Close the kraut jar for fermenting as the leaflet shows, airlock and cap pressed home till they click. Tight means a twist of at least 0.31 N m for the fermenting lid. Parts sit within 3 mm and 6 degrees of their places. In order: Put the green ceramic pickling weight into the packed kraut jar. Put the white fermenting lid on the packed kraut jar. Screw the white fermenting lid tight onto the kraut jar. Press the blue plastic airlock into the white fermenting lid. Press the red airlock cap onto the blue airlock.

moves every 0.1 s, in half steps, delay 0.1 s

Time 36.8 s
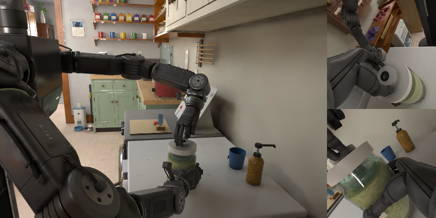C515 R521599419477517596597500524081t513484600i518593603m504590605r490589602l476585587e471558318 L520574421500600500548500588046t514491604i519432605m505433605r491464547l482465543e469517473

L496498501502440499500t499507500i500492500m500490500r500502505l500501502
L497498503502404499500t499504500i501495500m500494500r500501504l501502505
Re503500503 L497496503499382498500i501499500l500500503e461458593
L494496502498374499500t500499500m501501500r500500502l500500502
L494496500498372499500t500499500i500501500l500500501e470398543
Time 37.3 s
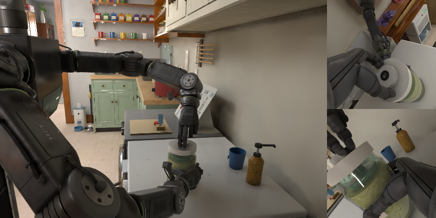C515 R521599419477517596597500524081t513484600i518593603m504590605r490589602l476585587e471558318 L520574421500600502508498600060t513497605i520425605m505425605r491465551l482467547e465514484

L493496498496388499500r500500502l500500501
L494496500495416497500l500500501
L496498499495442497500r500500502l500500501
L496498501498456499500l501500501e502420448
L496498501498462501500
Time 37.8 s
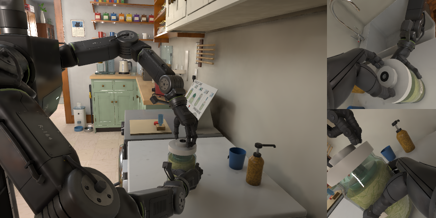C515 R521599419477517596597500524081t513484600i518593603m504590605r490589602l476585587e471558318 L520574421500600501441499581058t513496605i520426605m506425605r491466554l481466548e461494487

L496498501500464500500r500500501l501500501
L496498501500464500500e501430413
L492500502501460502500e499468459
L492500500501440502500l500501501e503536534
L496498501500416500500e507582573
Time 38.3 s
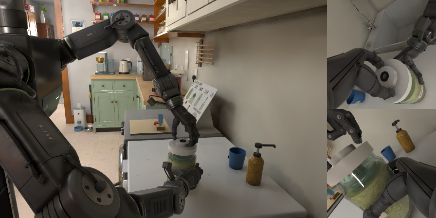C515 R521599419477517596597500524081t513484600i518593603m504590605r490589602l476585587e471558319 L519574421499600501420499560058t513496605i520426605m506425605r491466555l482467550e461480474

L503496503499394496500
L505494505500380494500e523588517
L502494501501374496500e530580481
L498496501501372498500e533556447
L496498501501402498500
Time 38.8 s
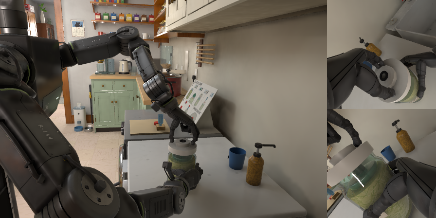C515 R521599419477517596597500524081t513484600i518593602m504590605r490589602l476585587e471558318 L520574421499600500400499499058t513496605i520426605m506426605r491466555l482467550e464494480

L494500500501442498500
hold
Lt500498500i500501500m500502500
Lt500493500i500507500m500507500
Lt500488500i500511500m500512500
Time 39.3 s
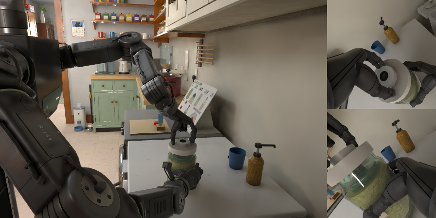C515 R521599419477517596597500524081t513484600i518593603m504590605r490589602l476585587e471558318 L520574421500600500410500457058t513496605i520426605m506426605r491466555l482467550e467497473

Lt500488500i500511500m500512500
Lt500489500i500512500m500503500
L496498501t500491499i499505499m499506498l500500499
Lt502476495i499511498m499513496r500500498l501500498
Lt503463487i498518495m499520493
Lt504463487i498519495r500500498l501500498
L498498501500524500500t504462486i498522495m499522493r500500498l501500498
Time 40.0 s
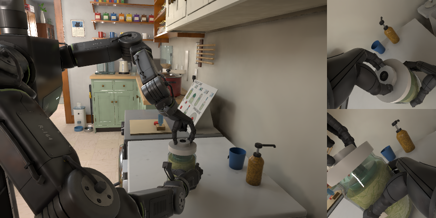C515 R521599419477517596597500524081t513484600i518593603m504590605r490589602l476585587e471558318 L520574421500600500410500457041t513487605i520434606m505433605r491466554l482467549e467497473

L498498501500554500500r500500498
L496498501500582500500r500500498l500500498e479514568
L496498501500594500500r500500498l500500498
L496500501500600500500
L496500501498600501500r500500498l500499498
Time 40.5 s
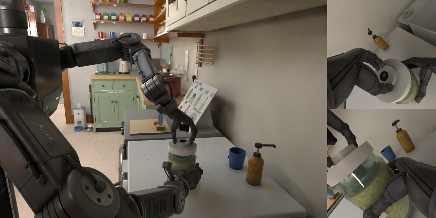C515 R521599419477517596597500524081t513484600i518593603m504590605r490589602l476585587e471558318 L520574421500600501400500499040t514487605i520435606m505434605r492466551l482467546e464498484

L496500501498600501500e479494539
L496500501498600501500
L496500501498600499500t502462486r500499498l500499499
L498498501498598499500
L498498501498596499500
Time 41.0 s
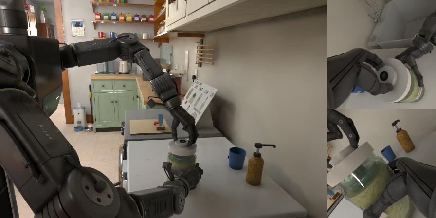C515 R521599419477517596597500524081t513484600i518593603m504590605r490589602l476585587e471558318 L519574421499600501419499558040t514487605i520434606m505434605r492466549l482466544e461497489

L498498501498598499500
L498500501498600501500
L498500501498602501500
L498500501498602501500t500462485r500499499l500499499e526566451
L496500501499602502500e533542431
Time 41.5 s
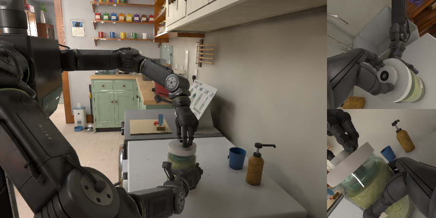C515 R521599419477517596597500524081t513484600i518593603m504590605r490589602l476585587e471558318 L520574421501600501480499598040t515487605i520435606m505434605r492465548l482466543e462515490

L496500501499602502500
L496498501499600502500t498462486i498522494m500520493e539516400
L496498501499580502500
hold
L496498501500522500500
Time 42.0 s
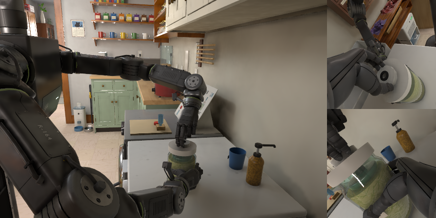C515 R521599419477517596597500524081t513484600i518593603m504590605r489589602l476585587e471558319 L520574421500600500543500590040t514487605i520435606m505434605r492464547l482465542e468519475

hold
hold
L498498501
hold
hold
L498496501t499474493i499514497m500514496
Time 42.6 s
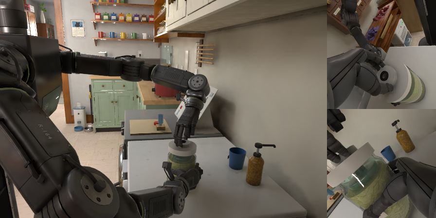C515 R521599419477517596597500524081t513484600i518593603m504590605r490589602l476585587e471558319 L520574421501600499548500587040t514487605i520435606m506434605r492464547l482465542e468519474

Lt499494500i500503500m500503500
Lt500501500i500499500m500499500
L496496501t500501500i500499500m500499500
Lt499501500i499498500m500499500
L496496501501494502500t499502500i499498500m500498500
L496498501502460501500t499507499i500494499m499494499r500500501l500500501e489492536
L496498501502420499500t499509499i500491499m499490499r500503503l501502503
L496500501500390500500t499506500i500495500m500494500r500502505l500501504e462470597
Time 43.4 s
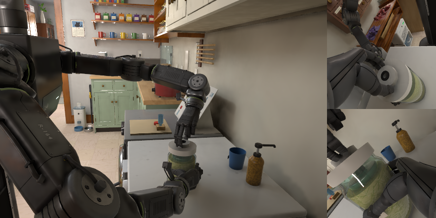C515 R521599419477517596597500524081t513484600i518593603m504590605r490589602l476585587e471558319 L520574421500600500544500590049t513491605i520430606m506430606r492464547l482465543e468519475

L494498502498376499500t500502500m500499500r500501503l501502505
L494498502498372499500r500500502e464422568
L494496500496374499500t500499500r500500502l500500502
L495496497496390499500t500499500l500500502
L495496497496408499500r500500502e499368451
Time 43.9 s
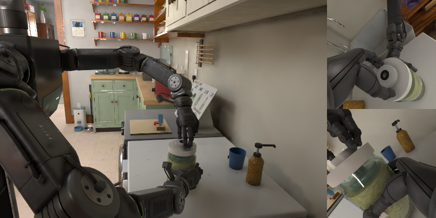C515 R521599419477517596597500524081t513484600i518593603m504590605r490589602l476585587e471558318 L520574422500600502457498590059t513497604i520425606m505425605r492467553l482467548e461502490

L494498500496424499500r500500502e503370420
L492498502498426501500e503410433
L492500502498414501500e504486482
L496498501500398500500r500500501e509538510
L501496502499384496500
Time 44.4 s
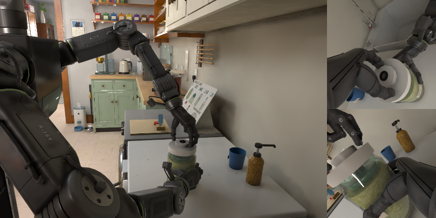C515 R521599419477517596597500524081t513484600i518593603m504590605r490589602l476585587e471558319 L519575421498600501415497552059t513496604i520425606m505425605r492467555l482467550e462488482

L504494501498374494500
L502496499500370494500
L499496498501376496500
L498496499501410498500
L494498500502448499500
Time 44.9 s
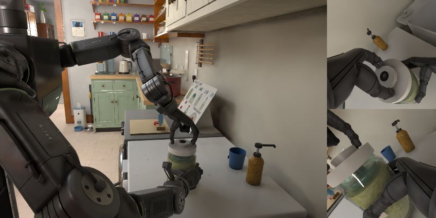C515 R521599419477517596597500524081t513484600i518593603m504590605r490589602l476585587e471558319 L520574421500600500404500471059t513496604i520425606m505425605r492467555l482467550e467495474

hold
Lt500496500i500502500m500503500
Lt500491500i500507500m500508500
Lt500487500i500511500m500512500
Lt500488500i500511500m500512500
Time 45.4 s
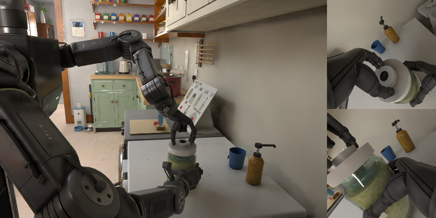C515 R521599419477517596597500524081t513484600i518593603m504590605r490589602l476585587e471558319 L519574421500600500410500457052t513493604i520427606m505428605r492467555l482467550e468496472

Lt500501500i500512500m500499500
Lt500493499i500502499m500504498
Lt501477495i499508498m500511496r500500498l500500498
Lt503463489i498515496m500518495
L498498501500506500500t504462487i498518496m500519494r500500497l501500498
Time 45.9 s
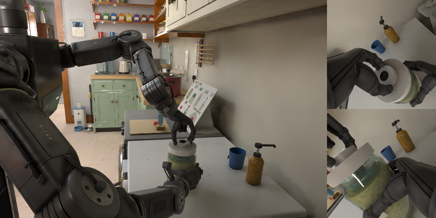C515 R521599419477517596597500524081t513484600i518593603m504590605r490589602l476585587e471558318 L519574421500600500410500457041t512488604i520434605m505433605r492467554l482467549e468496472

L498498501500532500500t504462487i498520496m500521494l501499498
L498500501498562501500t504462486i498520495r500500498e486512554
L498500501498584501500r500500498l500500498
L498500501498596501500r500500498l500500498
L498500501499600498500
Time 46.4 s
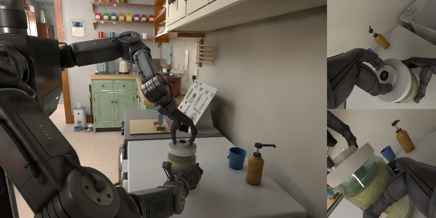C515 R521599419477517596597500524081t513484600i518593603m504590605r490589602l476585587e471558319 L519574421499600500401499488040t513487604i520435605m505434605r492467551l482466546e466497478

L498500501499600498500r500500498l500500498e476494548
L496500501500600500500
L496500501500600500500e486496525
L498500501498598499500r500499499l500499499e491524527
L498500501498598499500
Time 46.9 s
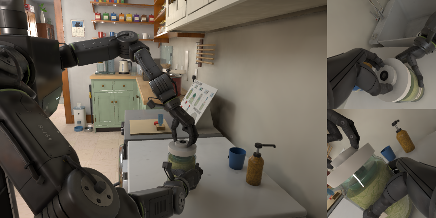C515 R521599419477517596597500524081t513484600i518593603m504590605r490589602l476585587e471558318 L519575421499600502416498555040t513486604i520435605m505433605r492467549l482466544e461495488

L498500501498598499500
L498500501498600499500
L498500499498600501500r499499499
L496500499496602501500
L496500499498602501500e529562447
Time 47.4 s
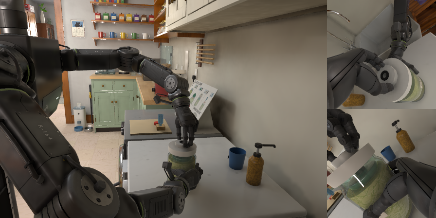C515 R521599419477517596597500524081t513484600i518593603m504590605r490589602l476585587e471558318 L520575421500600501476499597040t514487605i520435605m505434605r491465548l482465543e462514491

L496500499498602501500e535538428
L496500499498602501500
L496500499499600502500e535516399
L494500500499574502500
L494498502501544502500
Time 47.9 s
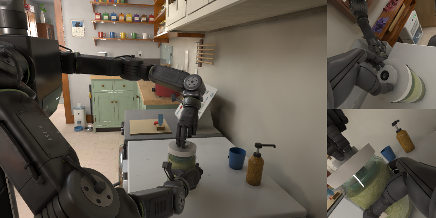C515 R521599419477517596597500524081t513484600i518593603m504590605r490589602l476585587e471558318 L520575421500600499541500591040t515487605i520435605m505434605r491465547l482465543e468519476

L494498502
hold
hold
Ri499492503m499494501
Lt500477495i499511499m500511498
L494496502t500498500i500501500m500501500
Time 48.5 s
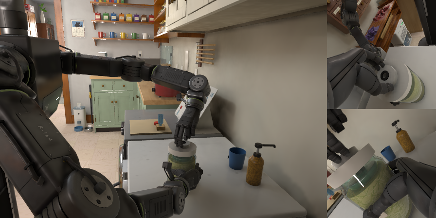C515 R521599419477517596597500524081t513484600i518593603m503590605r490589602l476585587e471558318 L520575421500600500548500588041t515487605i520434605m505434605r491465547l482465543e469519474

Lt500501500i500499500m500499500
L496496501t500501500i500498500m500499500
Lt500501500i500498500m500498500
Lt500501500i500497500m500498500
L496498501500482500500t500508499i500493500m501492500r500500501l500501502
L496498501500444500500t499508500i500492500m501491500r500501505l500501503e480490557
L497500503499408498500t499505500i500495500m500494500
L497498503499384498500t499501500i500499500m500500499l501501504e460462598
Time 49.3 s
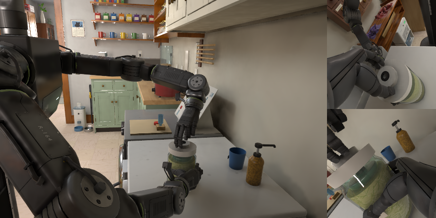C515 R521599419477517596597500524081t513484600i517593603m503590605r489589603l476585587e471558318 L520575421500600501540500592057t514496604i520426606m505425606r491465549l482466545e468519476

L494498502498374499500t499499500m500502500r500500502
L496496499498370499500r500500502l500501503e472412551
L496498499496380499500
L495496497495396497500r500500502e494372477
L493498498495414497500
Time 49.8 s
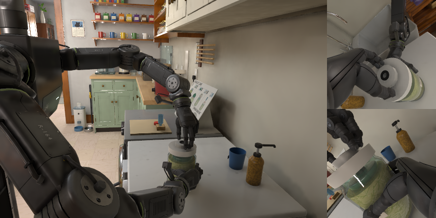C515 R521599419477517596597500524081t513484600i517593603m503590605r489589602l476585587e471558318 L520575421500600503458498591059t513497605i520425606m506425606r491466554l482468549e462506491

L492498500498426499500e503386429
L490500501499420502500e503456466
L494498502498402501500e507526502
L501498502498386499500
L505494503498374494500
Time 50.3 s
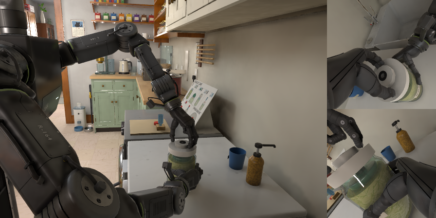C515 R521599419477517596597500524081t513484600i517593603m503590605r489589602l476585587e471558319 L518575421498600502415497552059t513497605i520425606m506425606r491466555l482468550e462489483

L504494501498370494500e530546457
L500496500501370496500
L498498501501394498500e528522434
L494500502502434499500
L494498502502468499500
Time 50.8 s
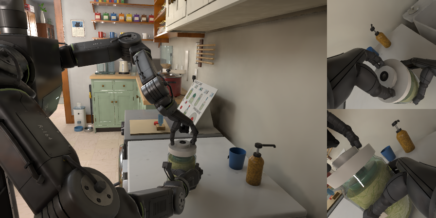C515 R521599419477517596597500524081t513484600i517593603m503590605r489589603l476585587e471558319 L520575421500600499405500470059t513497605i520425606m506425606r491466555l482468550e467498476

hold
L496500501t500494500i500505500m500506500
Lt500489500i500511500m500512500
Lt500489500i500511500m500512500
Lt500489500i500512500m500513500
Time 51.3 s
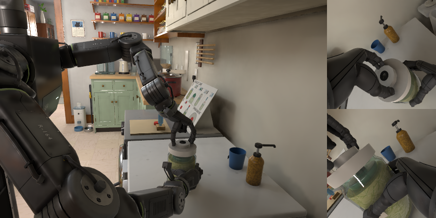C515 R521599419477517596597500524081t513484600i517593603m503590605r489589602l476585587e471558319 L519575421500600500410500457049t513492605i520430606m506431606r491466555l482468550e468498473

Lt500493499i499503499m500505498
Lt502478496i498509498m499511496r500500498l501499499
Lt504464489i498515496m499517493l501499498
Lt504462487i498518496m499519493r500500497
L498498501500520500500t505461486i498520495m500522492l501500498
L498498501500550500500i498521495m500522493r500500498l500500498e487510545
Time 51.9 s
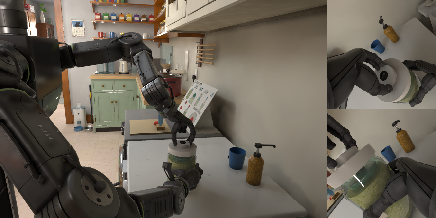C515 R521599419477517596597500524081t513484600i517593603m503590605r489589602l476585587e471558318 L519575421500600500410500457040t512487604i520435605m504434605r492466553l482467548e468498473

L499498502500578500500r500500498
L499498502500594500500r500500498l500500498
Rt498508502i500492503m501494501 L498498501498600501500
L498500499498602499500i497520495m500520493r500500498l500499498
L496500499498602499500
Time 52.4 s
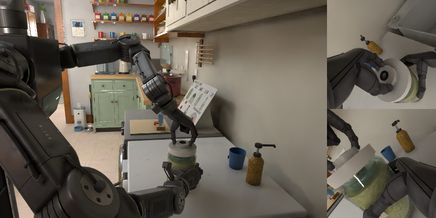C515 R521599419477517596597500524081t513484600i518593603m503590605r489589603l476585587e471558318 L519575421499600501401499511040t513487605i521435605m504435605r492466550l482467545e464499483

L496500501498602501500
L496500501500600500500t503462486r500499498l500499499
L498498501498598499500
L500498500497592497500
L498498501498586499500
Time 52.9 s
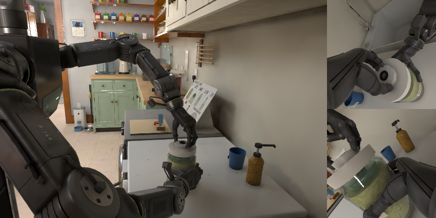C515 R521599419477517596597500524081t513483600i518593603m504590605r490589603l476585587e471558318 L519575421499600501431498572040t513487605i520435605m504435605r492465548l482465543e461498490

L498498499498582499500
L498498499498578499500t501462486m501520493r500499499
L496498499498576499500
L496498499498576501500
L496498499500576500500e522538453
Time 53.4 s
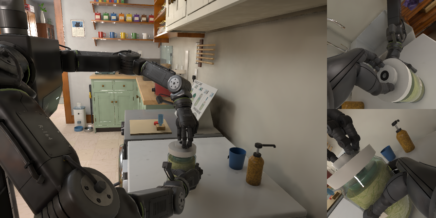C515 R521599419477517596597500524081t513483600i518593603m504590605r490588603l476585587e471558318 L520575421500600500483500599039t517487605i519434605m504436605r492464547l482465543e462516490

L494498500500578500500t496462486i499521495r500499500
L494498500500564500500
L492498500500544500500t493462486
hold
Lt491462486
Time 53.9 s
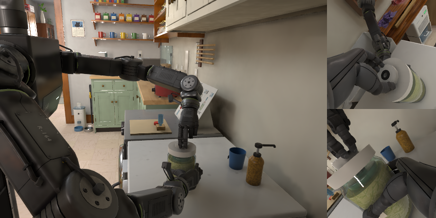C515 R521599419478517596597500523081t513483600i518593603m504589606r490588603l476585587e470558318 L520575421500600500519500598039t519487605i519435605m503437605r492464547l482465543e465520483

hold
Lt490462485
L492498502500506500500
L492498502500520500500
L492498500502532499500t492462485
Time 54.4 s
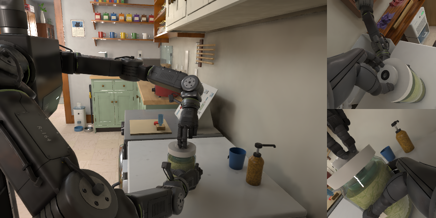C515 R521599419478517596597500523081t513483600i518593603m504589606r490588603l476585587e470558318 L520575421500600499523501597039t515487604i519435605m503437605r492464547l482465543e466520482

L494498500502530499500
hold
Lt491462485m503518493
hold
L490498503
hold
